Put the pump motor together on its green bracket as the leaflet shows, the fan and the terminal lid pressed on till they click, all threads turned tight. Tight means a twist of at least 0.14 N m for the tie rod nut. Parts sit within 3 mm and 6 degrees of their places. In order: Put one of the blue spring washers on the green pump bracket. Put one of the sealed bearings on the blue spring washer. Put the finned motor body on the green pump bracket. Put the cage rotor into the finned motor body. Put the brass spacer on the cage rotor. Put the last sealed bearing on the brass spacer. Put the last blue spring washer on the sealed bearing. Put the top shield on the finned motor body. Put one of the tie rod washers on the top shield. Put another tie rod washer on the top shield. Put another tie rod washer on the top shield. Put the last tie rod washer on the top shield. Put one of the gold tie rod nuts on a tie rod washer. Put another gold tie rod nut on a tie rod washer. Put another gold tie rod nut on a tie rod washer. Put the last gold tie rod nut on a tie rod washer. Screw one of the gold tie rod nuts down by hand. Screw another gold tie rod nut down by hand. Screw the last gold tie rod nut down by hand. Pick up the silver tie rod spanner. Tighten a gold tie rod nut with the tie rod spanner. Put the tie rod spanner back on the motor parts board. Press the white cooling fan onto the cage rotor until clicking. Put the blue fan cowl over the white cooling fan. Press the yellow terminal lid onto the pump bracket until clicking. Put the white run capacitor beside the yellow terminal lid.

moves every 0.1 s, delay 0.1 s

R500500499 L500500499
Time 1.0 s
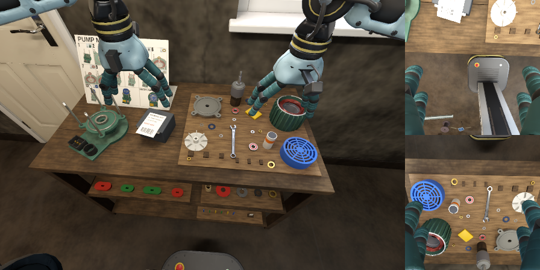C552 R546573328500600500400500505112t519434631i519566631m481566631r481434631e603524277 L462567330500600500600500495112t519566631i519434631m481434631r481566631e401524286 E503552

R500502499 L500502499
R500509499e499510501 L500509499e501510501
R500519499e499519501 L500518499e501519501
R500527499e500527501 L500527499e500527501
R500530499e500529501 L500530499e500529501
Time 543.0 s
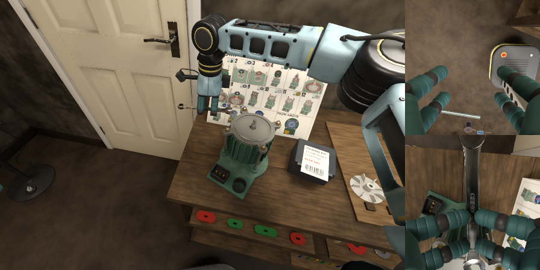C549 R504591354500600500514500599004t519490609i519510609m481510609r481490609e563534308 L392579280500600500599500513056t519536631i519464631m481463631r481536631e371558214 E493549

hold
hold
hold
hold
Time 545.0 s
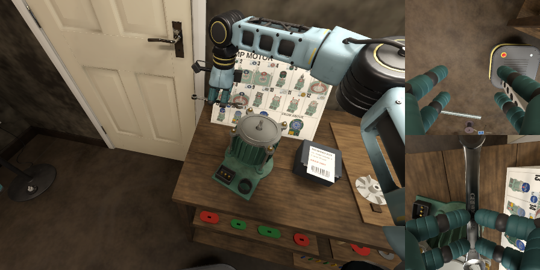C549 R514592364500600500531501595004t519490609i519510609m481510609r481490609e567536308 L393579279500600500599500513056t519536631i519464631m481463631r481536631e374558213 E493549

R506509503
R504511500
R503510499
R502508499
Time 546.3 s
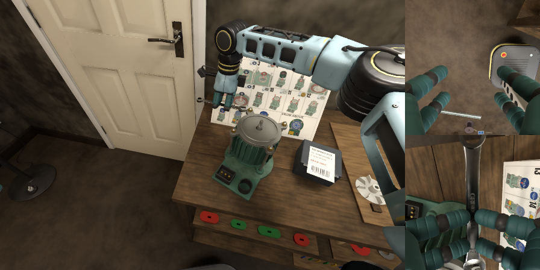C549 R517597365500600500530500595004t519490609i519510609m481510609r481490609e569538308 L393579279500600500599500513056t519536631i519464631m481463631r481536631e374558213 E493549

R500500488500488500500
R500500488500488500500
R500500489500489500500t500507495i499490491m499489491r499511491
R502500492500492500500
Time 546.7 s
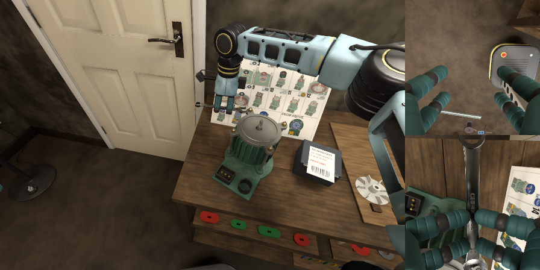C549 R517597362500600501519499598004t519490609i519510609m481510609r481490609e571537307 L393579279500600500599500513056t519536631i519464631m481463631r481536631e374558213 E493549

R505499497
R506499500
R506499501
R505500501
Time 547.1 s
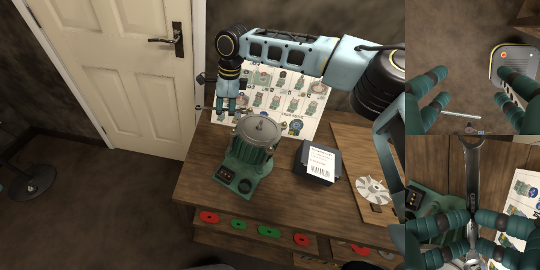C549 R518597361500600501511499599004t519490609i519510609m481510609r481490609e573537307 L393579279500600500599500513056t519536631i519464631m481463631r481536631e374558213 E493549

R505499501
R504499500
R504499498
R503499495500497500500
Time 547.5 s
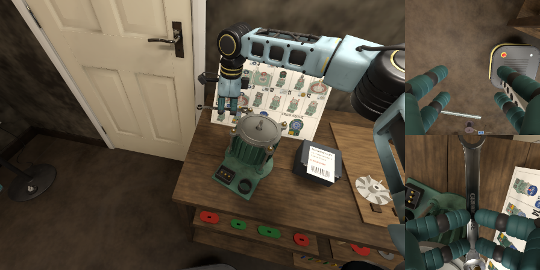C549 R519597361500600501510499599004t519490609i519510609m481510609r481490609e574537307 L393579279500600500599500513056t519536631i519464631m481463631r481536631e374558213 E493549

R503499493500493500500
R503499491500490500500
R503499490500487500500
R503499489500485500500
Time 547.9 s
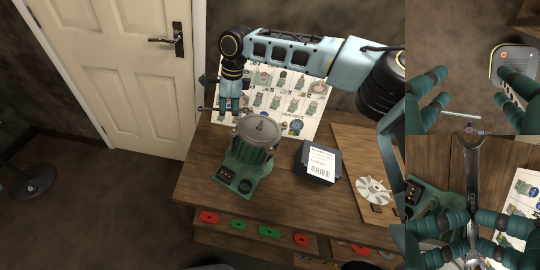C549 R520597360500600501504499600004t519490609i519510609m481511609r481490609e575537306 L393579279500600500599500513056t519536631i519464631m481463631r481536631e374558213 E493549

R504499488499484500500
R504500489499484500500e507498497
R505500489499485500500
R505499492500487500500
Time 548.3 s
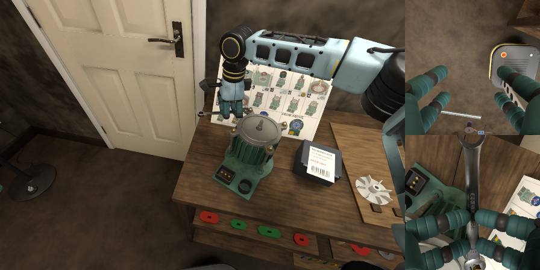C549 R520597357500600501489499599004t519490609i519510609m481511609r481490609e578537306 L393579279500600500599500513056t519536631i519464631m481463631r481536631e374558213 E493549

R506499494500490500500
R506499497500493500500t500506496i499489491m499488490r499511492
R505499498
hold
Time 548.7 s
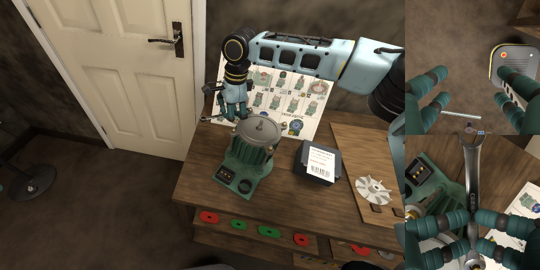C549 R521597355500600500474500597004t519491609i519510609m481511609r481490609e580537305 L393579279500600500599500513056t519536631i519464631m481463631r481536631e374558213 E493549

hold
hold
R504500500
R505500501
R506500502500501501500
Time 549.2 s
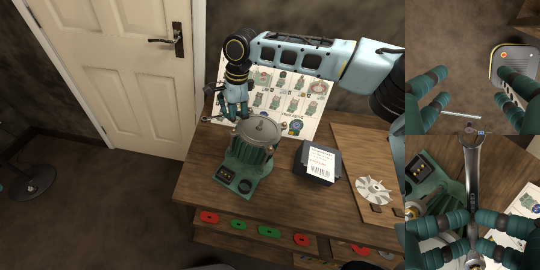C549 R522597355500600500472500596004t519490609i519510609m481511609r481490609e580537305 L393580279500600500599500513056t519536631i519464631m481463631r481536631e374558213 E493549

R505500503500502501500
R503500503500505500500
R501499504500509500500
R500499507500514500500
